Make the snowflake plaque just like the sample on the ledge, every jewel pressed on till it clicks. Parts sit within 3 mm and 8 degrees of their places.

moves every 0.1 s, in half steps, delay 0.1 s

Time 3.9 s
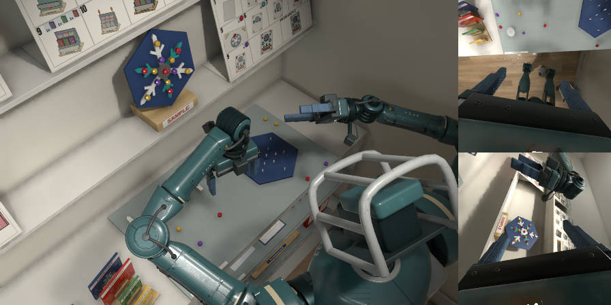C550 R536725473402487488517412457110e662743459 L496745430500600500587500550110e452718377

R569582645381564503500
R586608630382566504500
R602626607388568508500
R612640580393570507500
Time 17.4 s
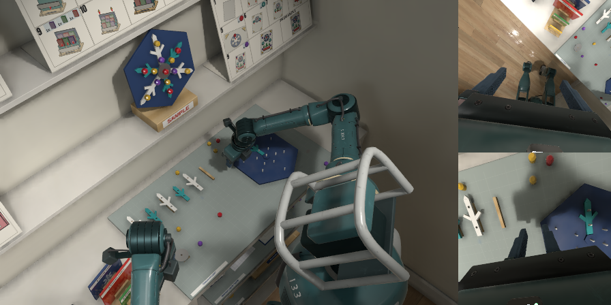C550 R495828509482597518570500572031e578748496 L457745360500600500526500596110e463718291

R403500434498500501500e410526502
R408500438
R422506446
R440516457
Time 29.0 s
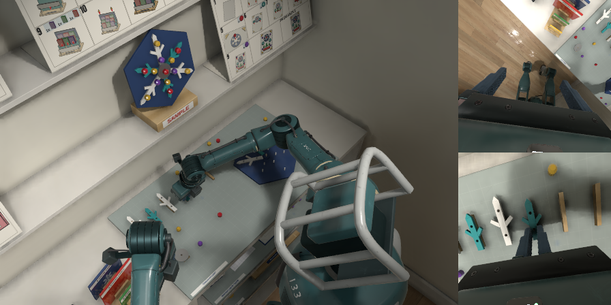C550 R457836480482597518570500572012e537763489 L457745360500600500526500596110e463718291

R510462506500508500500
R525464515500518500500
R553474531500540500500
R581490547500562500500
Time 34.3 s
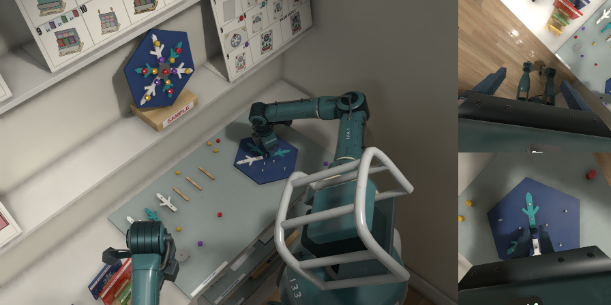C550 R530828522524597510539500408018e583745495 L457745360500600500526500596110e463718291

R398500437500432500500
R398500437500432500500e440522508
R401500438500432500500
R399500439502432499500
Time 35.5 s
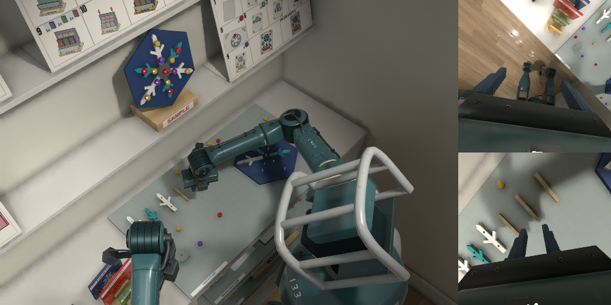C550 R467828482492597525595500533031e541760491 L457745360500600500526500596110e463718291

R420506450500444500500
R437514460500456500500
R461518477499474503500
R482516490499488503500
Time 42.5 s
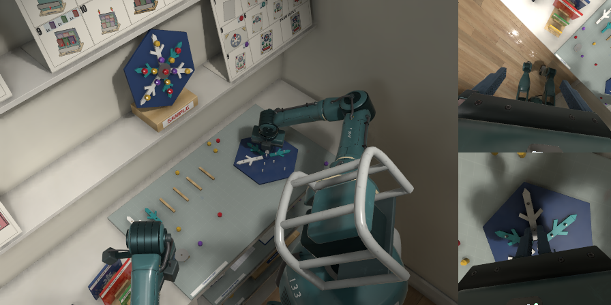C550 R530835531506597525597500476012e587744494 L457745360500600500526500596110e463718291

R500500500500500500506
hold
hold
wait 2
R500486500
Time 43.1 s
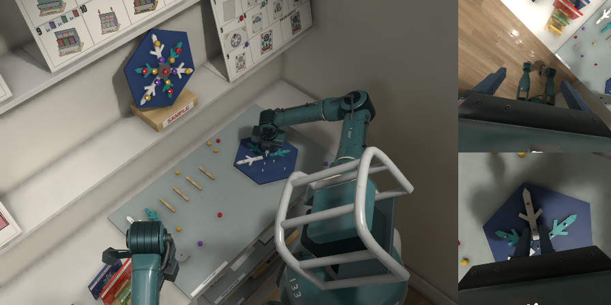C550 R530835531506597525597500476018e587744494 L457745360500600500526500596110e463718291

R500474500
R499466498
R494468494500498500500
R474478480500492500500
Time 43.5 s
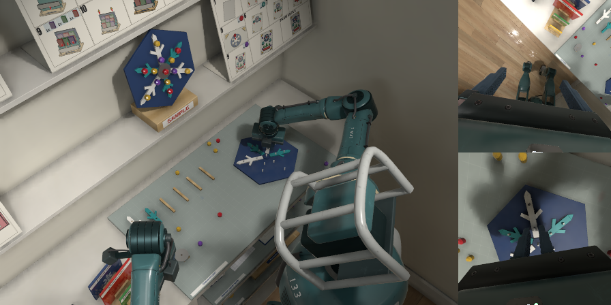C550 R530831531506597525597500476018e589742493 L457745360500600500526500596110e463718291

R450490462500484500513
R428498445500478500500
R412500433500472500500
R406500427500470500500
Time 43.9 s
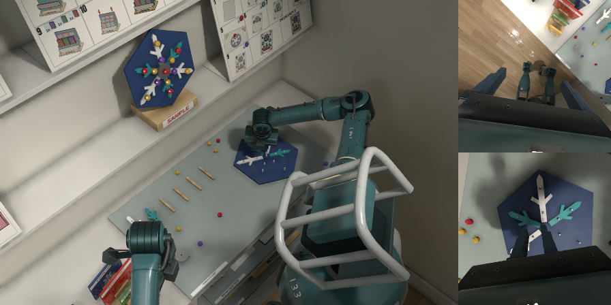C550 R521828524503597526599500486030e586744494 L457745360500600500526500596110e463718291

R403500425500470500500
R404500427500470500500e432528510
R404500427500470500500
R402498428500470500500
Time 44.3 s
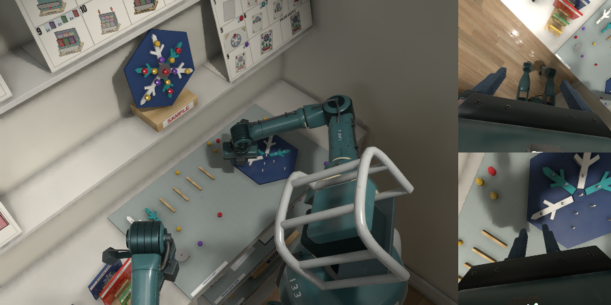C550 R501828508498597526600500508031e573751496 L457745360500600500526500596110e463718291

R406500427500470500500
R405500426500470500500
R405500428500470500500
R405500428500470500500e411520478
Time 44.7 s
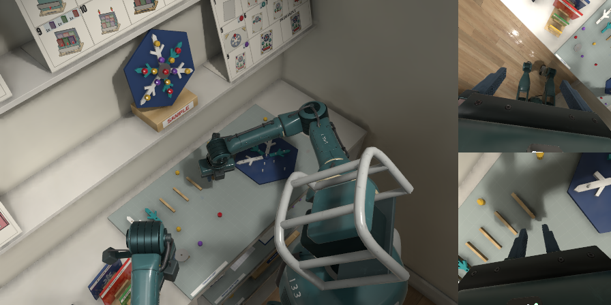C550 R480828492492597525595500530031e555756495 L457745360500600500526500596110e463718291

R404500427500470500500e410510474
R405500426500470500500e411512467
R405498426501470502500e414516460
R406498427501470502500e415512455
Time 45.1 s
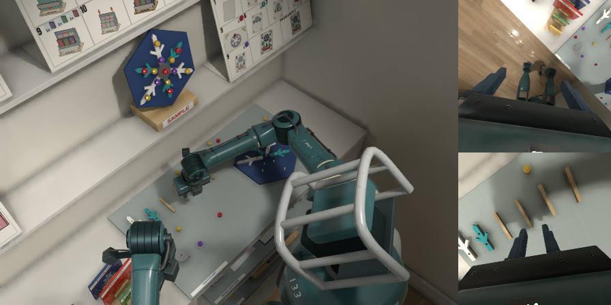C550 R459828476487597522586499551031e536760489 L457745360500600500526500596110e463718291

R411500432500470500500
R423508441498474501500
R438514453499482503500
R462518471501490502500
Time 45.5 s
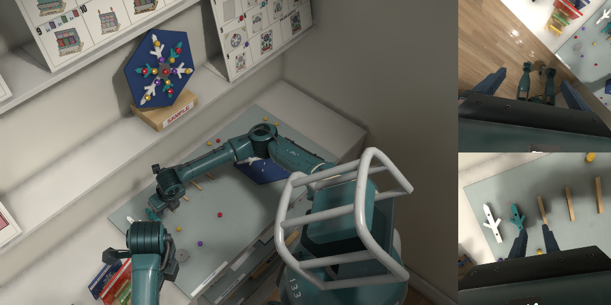C550 R442828463484597519575499567031e519763479 L457745360500600500526500596110e463718291

R483516487500494500500
R496512498
R500506500
R500502500
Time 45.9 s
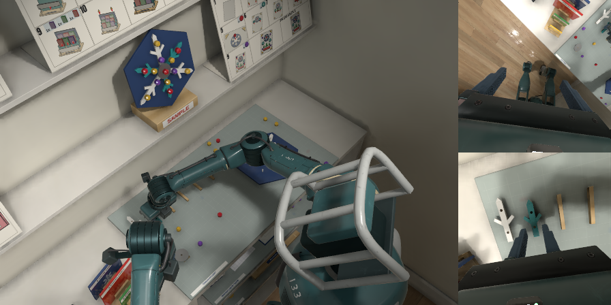C550 R435832457482597518569500572031e514765475 L457745360500600500526500596110e463718291

hold
hold
R500506500
R502510499500502500493
R502514499
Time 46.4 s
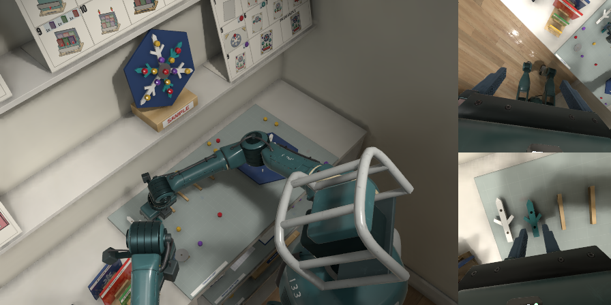C550 R435832457481597518570500572031e514765474 L457745360500600500526500596110e463718291

R500514500
R498512501
R498508501
R500504500
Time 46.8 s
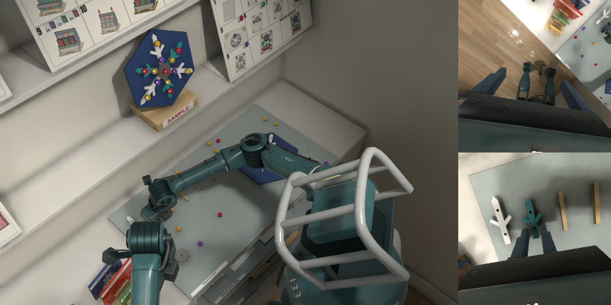C550 R436835457482597518570500571024e514766474 L457745360500600500526500596110e463718291

hold
R500500500500500500476
hold
hold
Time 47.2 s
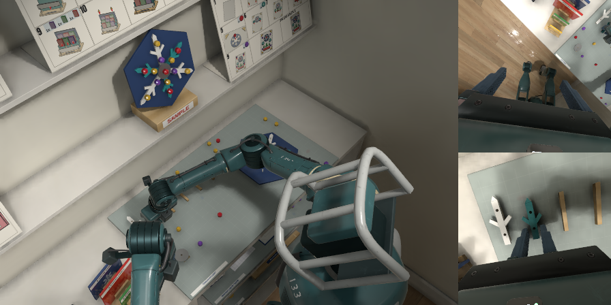C550 R435836457482597518570500571021e514766474 L457745360500600500526500596110e463718291

hold
hold
hold
R500486500
R503470501500498500500
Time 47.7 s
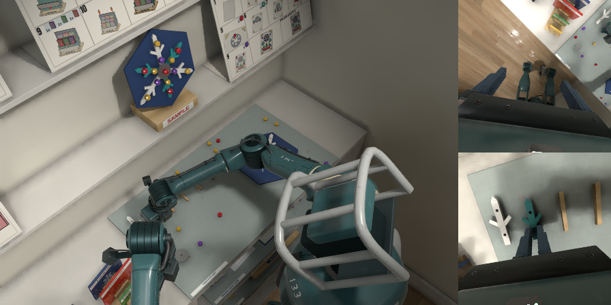C550 R435836457482597518570500571012e514766474 L457745360500600500526500596110e463718291

R511460507500492500500
R525462515500484500500
R554476536500466500500e562476554
R581492552500446500500e596476569
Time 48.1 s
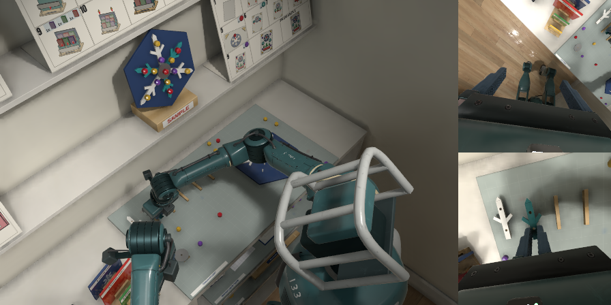C550 R437829458481597517567500574012e518763478 L457745360500600500526500596110e463718291

R600500564500434500500e619478569
R606502565500430500500e627476558
R609502568502430499500
R607502567501430497500
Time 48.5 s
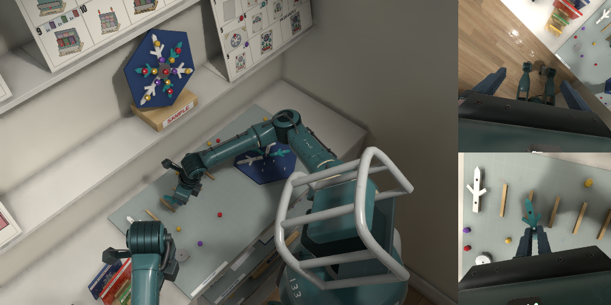C550 R455827470475596508532500595012e541758492 L457745360500600500526500596110e463718291

R608502569501428497500
R607502567500428500500
R607500567500428500500
R605500568502428499500
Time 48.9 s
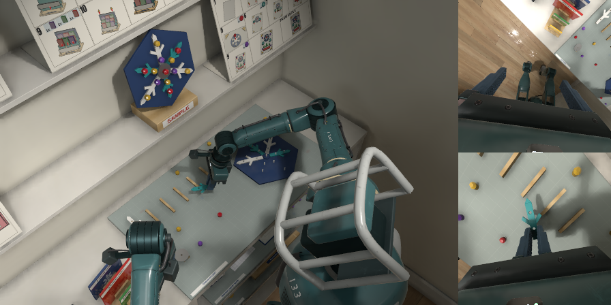C550 R481828486475596493474500597012e566752496 L457745360500600500526500596110e463718291

R605500568502428499500
R608502569502428499500
R604502566500430500500
R599502562500432500500
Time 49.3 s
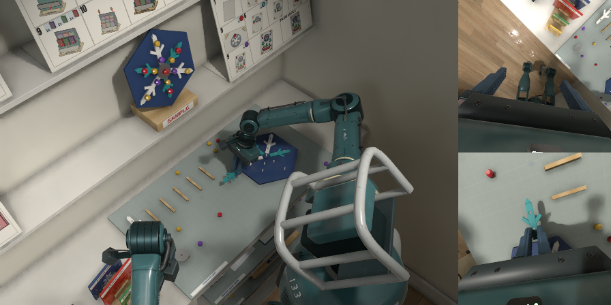C550 R501827499480597483434500575012e582746495 L457745360500600500526500596110e463718291

R588500555502440499500
R573502545502452499500
R550506531502466499500
R530510519500478500500
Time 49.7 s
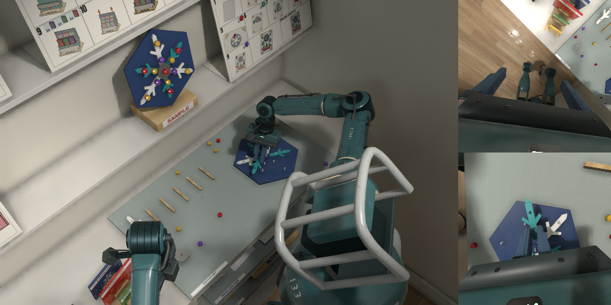C550 R522828513491596475406500534012e587744494 L457745360500600500526500596110e463718291

R513510511500488500500
R504510502
R500506500
R500504500
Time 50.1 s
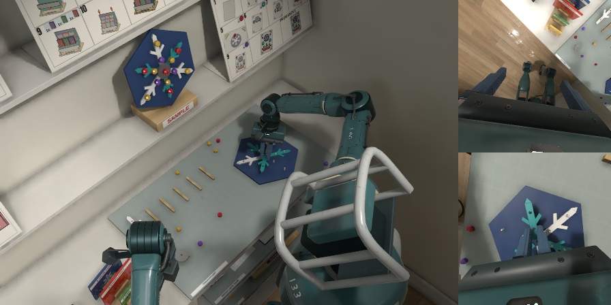C550 R526830516494596474403500524012e587744494 L457745360500600500526500596110e463718291

hold
hold
hold
R500502500
R499506498500502500500
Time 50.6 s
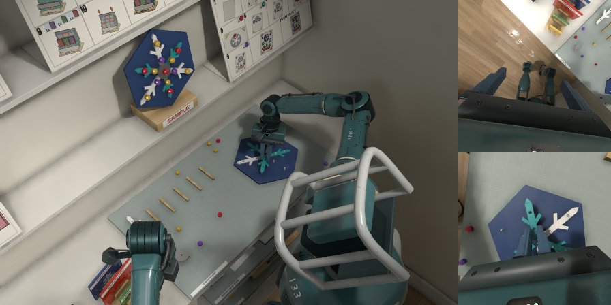C550 R526830516494596474403500524012e587744494 L457745360500600500526500596110e463718291

R499508498
R500510500
R500510500
R500510500
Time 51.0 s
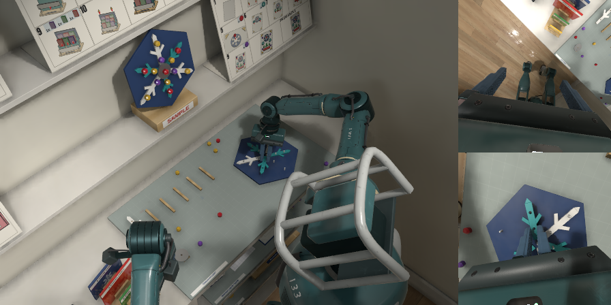C550 R526832516493596474403500525012e587744494 L457745360500600500526500596110e463718291

R500510500
R500512500
R500512500
R500510500
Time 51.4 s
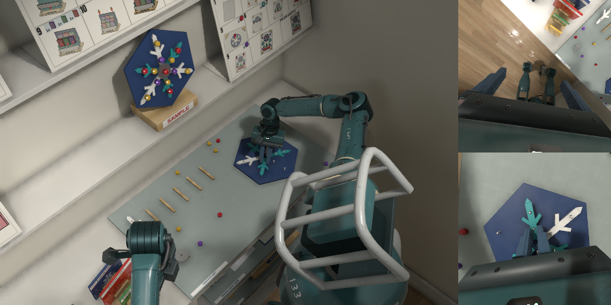C550 R526834516493596474403500525012e586745494 L457745360500600500526500596110e463718291

R500506500
hold
hold
R500500500500500500515
R500500500500500500506
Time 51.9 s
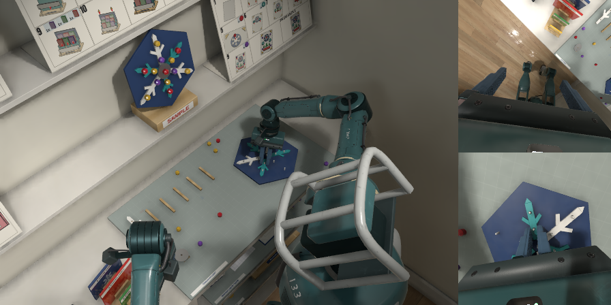C550 R526835516493596474403500525012e585745494 L457745360500600500526500596110e463718291

hold
hold
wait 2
R500488500
R500474500
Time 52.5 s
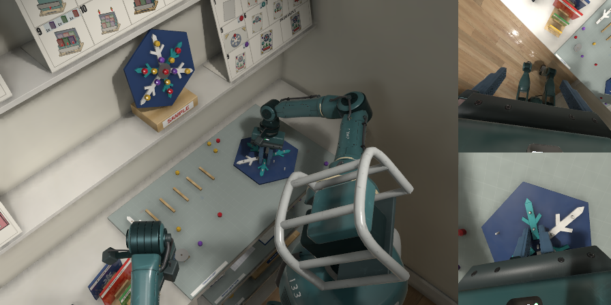C550 R526835516493596474403500525018e585745494 L457745360500600500526500596110e463718291

R500466500500502500500
R494468494500504500500
R473478481500516500500
R447490466500530500513
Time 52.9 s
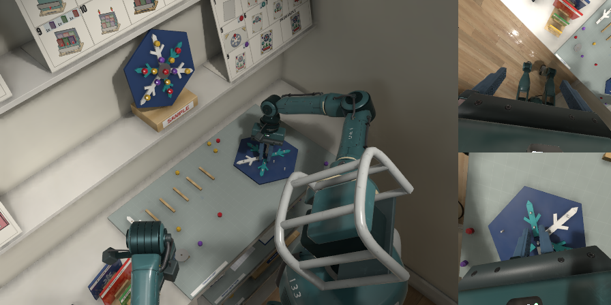C550 R526830516493596475403500526018e588743494 L457745360500600500526500596110e463718291

R421498449500544500500
R405500437500554500500
R399500431498560501500
R397498431498562501500
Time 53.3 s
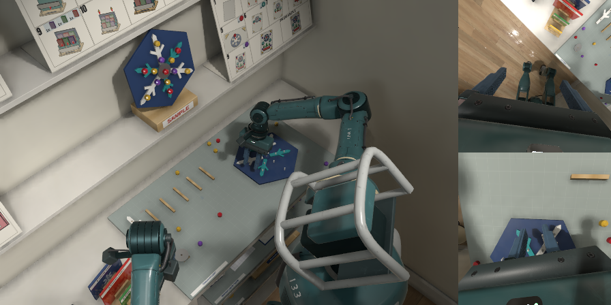C550 R513828507487597478413500550031e584745495 L457745360500600500526500596110e463718291

R397498431500560500500
R398500432500560500500e433522509
R397500431498562501500
R398498432498562501500
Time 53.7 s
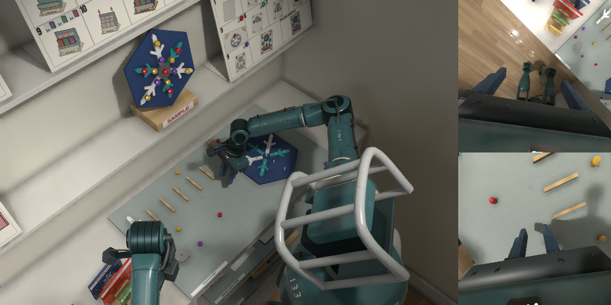C550 R491828492479597486443500582031e572750496 L457745360500600500526500596110e463718291

R399500431498562501500
R397500431498562501500
R398498432500560500500
R398498432500560500500e384522464
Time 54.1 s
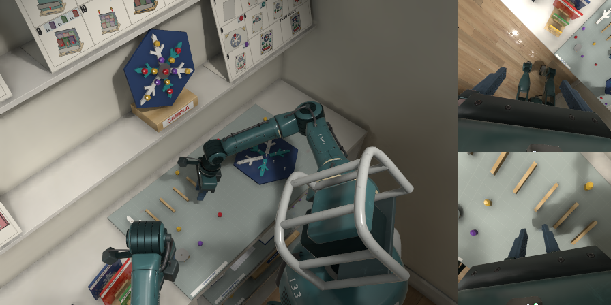C550 R467828475474597497490500599031e552757495 L457745360500600500526500596110e463718291

R398498432498562501500e382514453
R397500431498562501500
R399500431500560500500
R403502434500558500500
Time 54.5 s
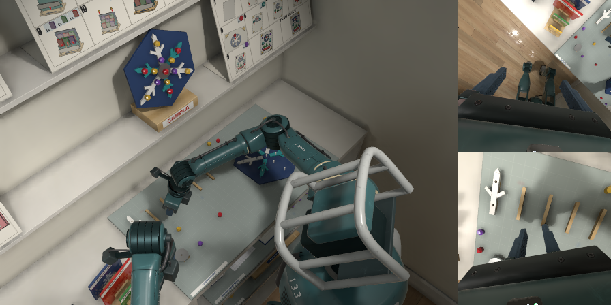C550 R445828460476597509534500594031e526761484 L457745360500600500526500596110e463718291

R418508444500550500500
R437514456498538501500
R462516476499524503500
R482518490501512502500
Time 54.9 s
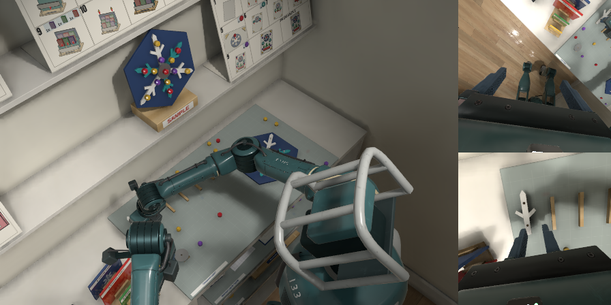C550 R428829449481597516563500577031e506764466 L457745360500600500526500596110e463718291

R495514499
hold
hold
hold
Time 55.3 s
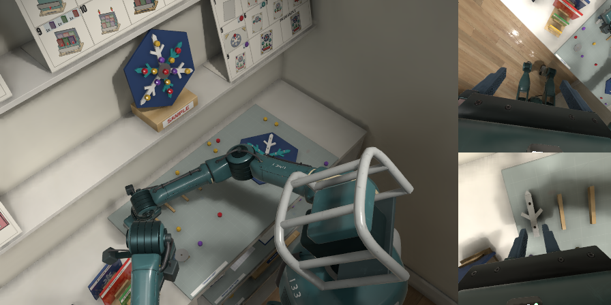C550 R424832446481597518570500572031e504765462 L457745360500600500526500596110e463718291

R500502500
hold
R500506500
R499510503499500498493
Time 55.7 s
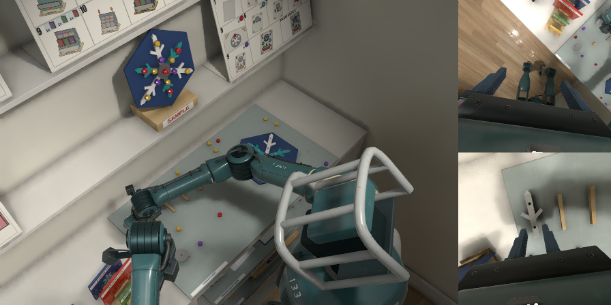C550 R425832446481597518569500572031e504765463 L457745360500600500526500596110e463718291

R501516502
R500516500
R500514500
R500508500
